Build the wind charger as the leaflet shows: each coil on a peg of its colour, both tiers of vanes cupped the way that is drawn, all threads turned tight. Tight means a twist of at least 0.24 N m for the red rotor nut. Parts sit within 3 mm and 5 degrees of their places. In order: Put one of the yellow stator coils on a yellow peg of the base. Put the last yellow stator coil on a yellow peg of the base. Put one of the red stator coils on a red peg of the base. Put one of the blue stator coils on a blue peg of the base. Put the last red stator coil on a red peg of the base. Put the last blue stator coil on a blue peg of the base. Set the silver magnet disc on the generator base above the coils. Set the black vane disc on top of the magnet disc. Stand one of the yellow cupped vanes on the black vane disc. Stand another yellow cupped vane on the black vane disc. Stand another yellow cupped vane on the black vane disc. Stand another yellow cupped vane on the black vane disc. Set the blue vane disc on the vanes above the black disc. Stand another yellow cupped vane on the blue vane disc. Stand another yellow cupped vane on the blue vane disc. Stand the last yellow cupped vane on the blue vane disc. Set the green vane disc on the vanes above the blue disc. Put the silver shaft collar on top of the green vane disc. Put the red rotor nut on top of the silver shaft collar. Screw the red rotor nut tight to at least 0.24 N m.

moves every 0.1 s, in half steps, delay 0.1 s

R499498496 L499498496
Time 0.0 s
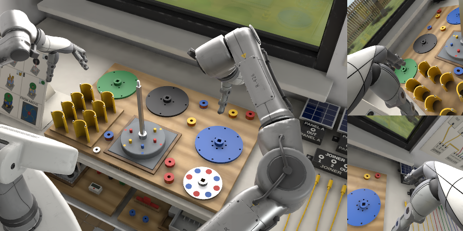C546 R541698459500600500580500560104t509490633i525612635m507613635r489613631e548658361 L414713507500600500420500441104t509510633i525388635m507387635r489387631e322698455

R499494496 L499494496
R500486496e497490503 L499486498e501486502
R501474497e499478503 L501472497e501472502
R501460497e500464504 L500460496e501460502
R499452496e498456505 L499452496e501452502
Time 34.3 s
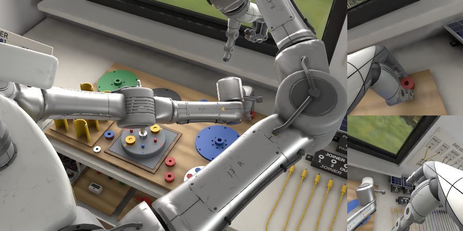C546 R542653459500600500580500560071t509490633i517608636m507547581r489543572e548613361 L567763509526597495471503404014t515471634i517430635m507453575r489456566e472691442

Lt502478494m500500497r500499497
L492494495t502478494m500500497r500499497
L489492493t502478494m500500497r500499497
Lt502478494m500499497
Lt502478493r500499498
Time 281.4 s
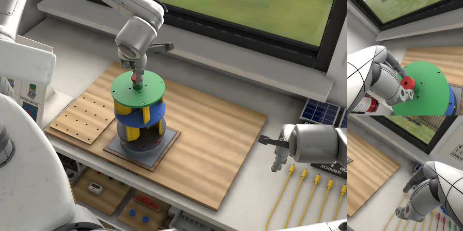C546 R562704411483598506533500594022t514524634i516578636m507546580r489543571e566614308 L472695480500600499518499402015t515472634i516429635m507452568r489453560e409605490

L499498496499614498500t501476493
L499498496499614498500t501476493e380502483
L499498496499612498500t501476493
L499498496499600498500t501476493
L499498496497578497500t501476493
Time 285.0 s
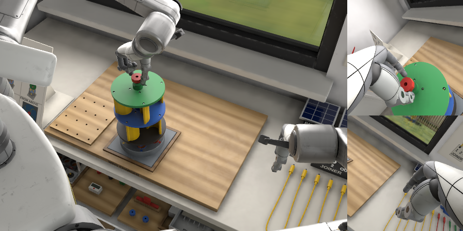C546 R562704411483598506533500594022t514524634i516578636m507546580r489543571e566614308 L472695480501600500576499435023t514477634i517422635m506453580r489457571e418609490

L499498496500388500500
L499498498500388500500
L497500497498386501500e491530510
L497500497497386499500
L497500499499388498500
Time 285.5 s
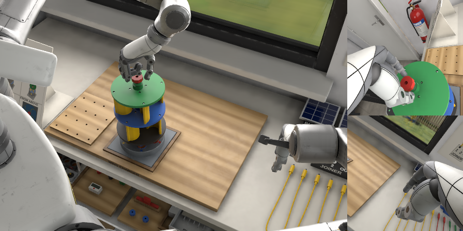C546 R562704411483598506533500594022t514524634i516578636m507546580r489543571e566614308 L472695480499600501596500529023t514477634i517422635m506453580r489457571e422613491

L497500499499388498500
L497498497499388498500
L499498496499388498500
L499498498499406498500
L499498498499430496500
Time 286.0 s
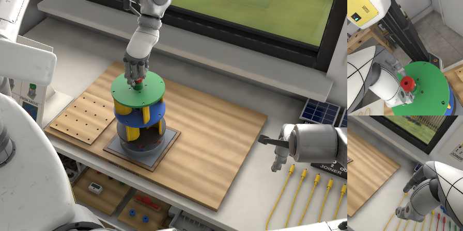C546 R562704411483598506533500594022t514524634i516578636m507546580r489543571e566614308 L472695480499600501529499596023t514477634i517422635m506453580r489457571e406618493

L499498498499460496500
L501498497499482496500
L501498497499496498500
hold
hold
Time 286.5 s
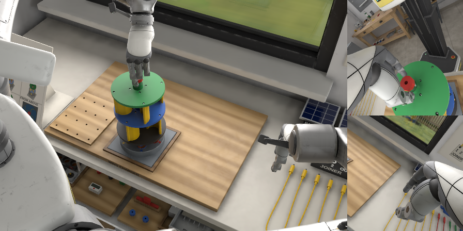C546 R562704411483598506533500594022t514524634i516578636m507546580r489543571e566614308 L472695480500600500505500600023t514477634i517422635m506453580r489457571e398618493

L498498494t501496500i500504500
L497498493500498500500t501495500
Li500505500
Lt500499500i499505500
L499498496500502500500t500501500
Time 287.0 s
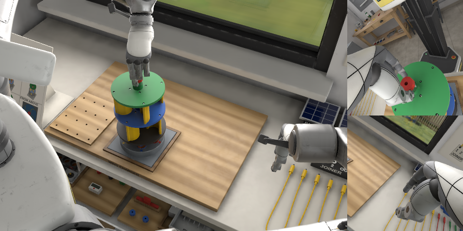C546 R562704411483598506533500594022t514524634i516578636m507546580r489543571e566614308 L472695479500600500504500600018t515474634i517426635m506453580r489457571e397618493

L499498496500504500500i500505500
L499498496502508499500i500506500
L499498498502514499500t500498500i500503500
L499498498500530500500t501488498i502511497m500500498r500500498
L499500498500550500500t502479495i503519493m500500496r500500497
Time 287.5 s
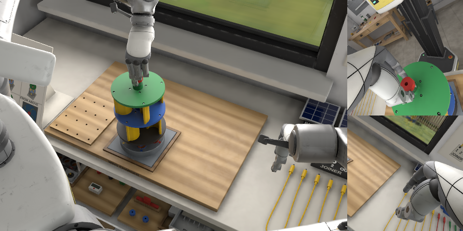C546 R562704411484598506533500594022t514524634i516578636m507546580r489543571e566614308 L472695479500600500512500599017t514475634i516429636m507453580r489457571e399618493

L499500498500576500500t502475493i504524491r500500497e570498499
L499498498501598502500t502476493m500500497r500500497
L499498498503612501500t502476493i504525491m500500497r500500497
L499498498503616501500t502476493m500500497r500500497
L499498498501616502500t502476493i504524491m500500497r500499497e562484488
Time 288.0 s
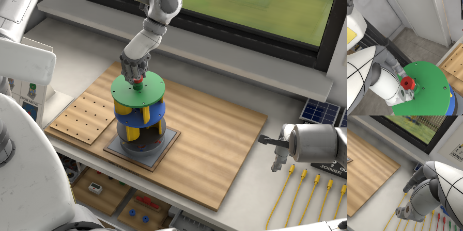C546 R562704411483598506533500594022t514524634i516578636m507546580r489543571e566614308 L472695479501600500578499563014t515472634i516431635m507453575r489456566e413617493

L499498498501616502500t502476493m500500497r500499497
L499498498503616501500t502476493m500500497r500499497
L501498497502616499500t502476493m500500497r500499497e519470489
L501498497502616499500t502476493m500499497
L501498497500616500500t502477493r500499498
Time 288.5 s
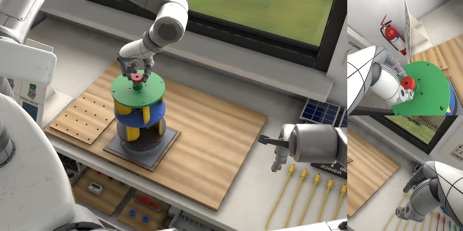C546 R562704411483598506533500594022t514524634i516578636m507546580r489543571e566614308 L472695480501600499594499467014t515472634i516430635m507453570r489455562e422612490

L501498497500618500500t501477493m500499498r500498499
L501498497502618499500t501477493m500499499e455474500
L501498497502616499500t501477493
L501498497500616500500t501477493
L501498497499616498500t501477493e396486496
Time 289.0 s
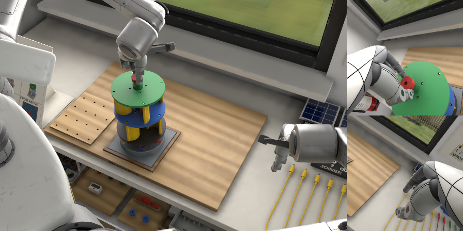C546 R562704411483598506533500594022t514524634i516578636m507546580r489543571e566614308 L472695480499600500520500402015t515471634i516430636m507451568r489453560e412605490

L500498496499616498500t501477493i504526491
L500498496499616498500t501477493
L500498494499614498500t501477493i504525491
L500498496499598498500t501477493
L500498496499570498500t501477493
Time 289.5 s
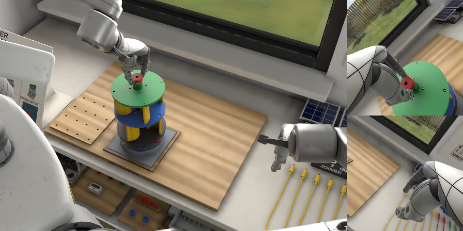C546 R562704412483598506533500594022t514524634i516578636m507546580r489543571e566614308 L472695480499600500427499431015t515472634i516430636m507451568r489453560e383604487

L500498496499540498500t501477493
Lt501477493
Lt500485496i503518494
Lt500486496i503517495
Lt500485496
Lt500493498i501508498
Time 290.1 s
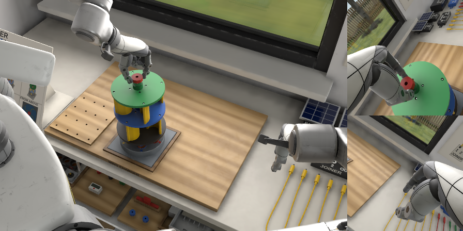C546 R562704412483598506533500594022t514524634i516578636m507546580r489543571e566614308 L473695480500600500412500452016t515473634i516430636m507451568r489453560e374606485

Lt500499500i500499500
L499498496500496500500t500501500
L499498496500494500500i500499500
L499498496500484500500e518492504
L499500496500470500500t500501500i500499500
L499498498500444500500t499505500i500494500m500501502r500501502
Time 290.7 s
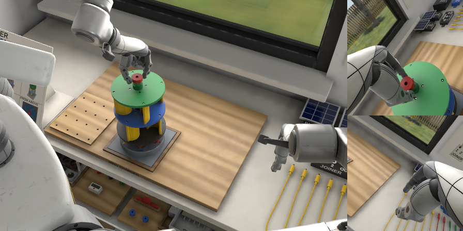C546 R562704411484598506533500594022t514524634i516578636m507546580r489543571e566614308 L472695480500600500415500447018t515474634i516428636m507451568r489453560e375605486

L499498498501418502500i500492499m500499504r500502505
L499498498501402502500t499503500m500501506r500501506e612490520
L499498498503396501500t500499500i500498500m500500506r500501506
L500498500503394501500i500501500m500500506r500501505
L499498498501394502500m500500506r500502504e619506504
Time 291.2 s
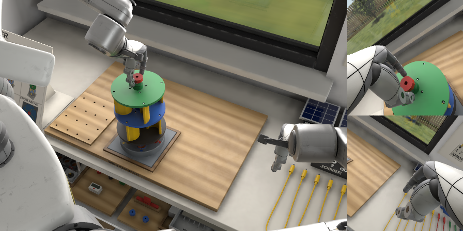C546 R562704411484598506533500594022t514524634i516578636m507546580r489543571e566614308 L472695480501600499469499405026t514478634i516420635m507452574r489455566e394603489

L497498497501394502500m500501504r500501503
L497498497501396504500m500501503r500501502
L497500497501396504500
L497500497499396503500
L497498497498396501500e542524499
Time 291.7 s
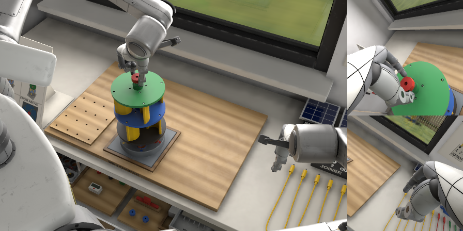C546 R562704411483598506533500594022t514524634i516578636m507546580r489543571e566614308 L472695480501600500558500418023t514477634i516421635m507453580r489457571e417607490

L497498497500396500500
L499498496500396500500
L497500497498396501500
L497500499498396501500
L497500499500398500500
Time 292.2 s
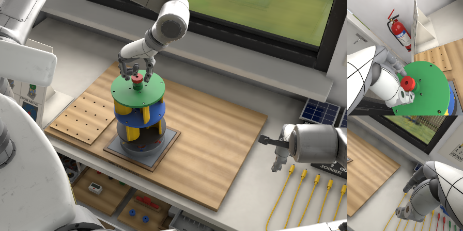C546 R562704411483598506533500594022t514524634i516578636m507546580r489543571e566614308 L472695479500600500600500497023t514477634i516421635m507453580r489457571e422614491

L497500499500412500500e479518508
L499498496499434498500
L499498496499460498500
hold
hold
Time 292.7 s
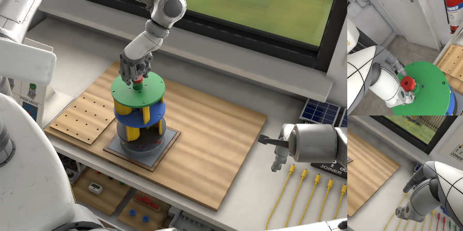C546 R562704411484598506533500594022t514524634i516578636m507546580r489543571e566614308 L472695479500600500580500561023t514477634i516421635m507453580r489457571e416617493

L499498498
hold
Lt501496500i500503500
L497498497501498497500i500504500
Lt501496500i500504500
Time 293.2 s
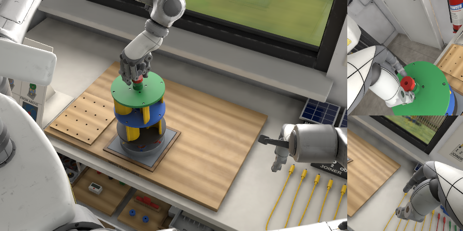C546 R562704411483598506533500594022t514524634i516578636m507546580r489543571e566614308 L472695479500600500579500561021t514475634i516423635m507453580r489457571e416618493

L499498496500500500500t501496500i500504500
Lt500501500i500504500
L499498498500504500500i500504500
L497498497500508500500i500504500
L497498497500514500500t501491498i501507498
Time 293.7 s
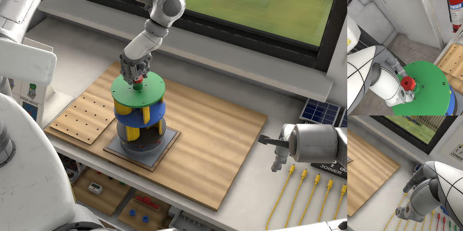C546 R562704411483598506533500594022t514524634i516578636m507546580r489543571e566614308 L472695479500600500580500561018t514475634i516427635m507453580r489457571e415618493

L499498498500530500500t502477494i503520494m500500497r500500497
L499498498500550500500t504466488i505530487
L499498498502576499500t503465487i505531486m500500496r500500497
L497498499502598499500t503466487i504532486m500500497r500500497e534478489
L498498501502612499500t503467488m500500497r500500497
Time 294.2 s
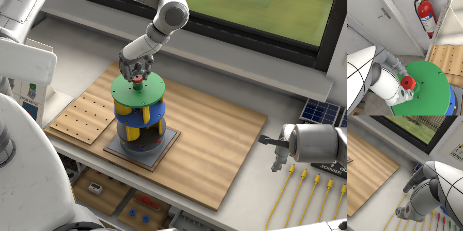C546 R562704411483598506533500594022t514524634i516578636m507546580r489543571e566614308 L472695479501600500598499521013t515471634i520430635m507453576r489457568e419616492

L498498501500616500500t504467488m500500497r500500497
L500498500500616500500t504467487m500500497r500499497
L500498500502616499500t504467487m500500497r500499497e483472496
L500498500502616499500t504467487m500500497r500499497
L500498500502616499500t504467488m500500497r500499497
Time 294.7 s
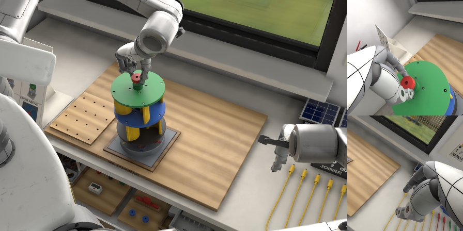C546 R562704411483598506533500594022t514524634i516578636m507546580r489543571e566614308 L472695480501600499569499427013t515471634i519430635m507453572r489456563e420609490

L500498500500606500500t504467488i503532486m500499497e440480499
L502498499500592500500t504467488r500499499
L501498497500572500500t505467488r500498499
L499498498502552499500t505467487m500499499
L497498499500532500500t504468487
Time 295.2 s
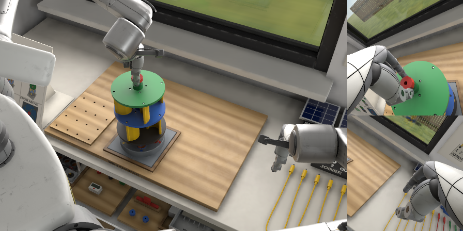C546 R562704411483598506533500594022t514524634i516578636m507546580r489543571e566614308 L472695480499600499496499400014t515470634i516429635m507452568r489454560e405605490

Lt504468488
L499498498499504498500t504468488
Lt504468488
Lt504468488
L497498499500516500500t504468488
